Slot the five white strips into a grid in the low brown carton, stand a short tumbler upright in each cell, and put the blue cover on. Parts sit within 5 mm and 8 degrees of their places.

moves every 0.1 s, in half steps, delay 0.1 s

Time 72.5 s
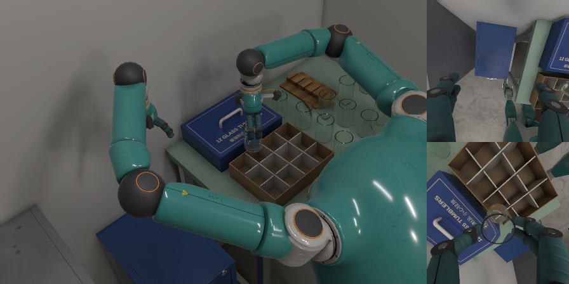C546 R507752495500600499510499401048t500467645i512532647m488532646e569706535 L440726459500600500570500572126t500575645i512426647m488426647e453681387

R471524458
R488522479
R496514494
hold
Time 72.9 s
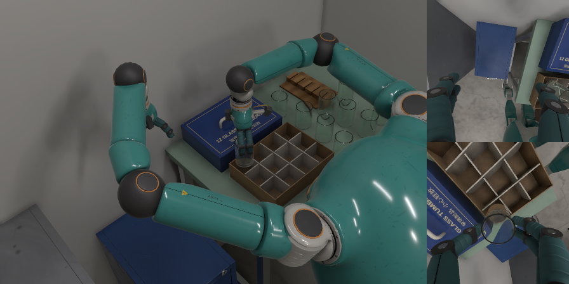C546 R503756488501600499511499401048t500467645i512532647m488532646e563708531 L440726459500600500570500572126t500575645i512426647m488426647e453681387

hold
hold
R500508504500500502500
R497522508
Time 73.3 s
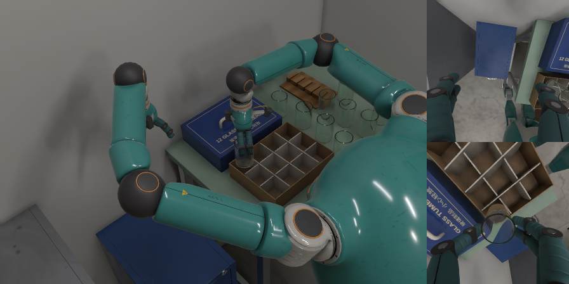C546 R502757488500600499511499401048t500467645i512532647m488532646e563708531 L440726459500600500570500572126t500575645i512426647m488426647e453681387

R498540506
R498552502
R500556500
R500550500
